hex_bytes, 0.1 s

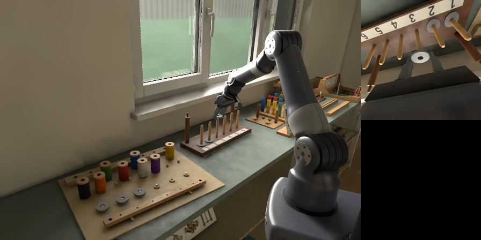R 197 489 1261, -30 90 31, -72 0 -69, 43. Base. Camera 649, 0 38 92, 100 -1 0

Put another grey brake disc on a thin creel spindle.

800800800800800800B1C800800800
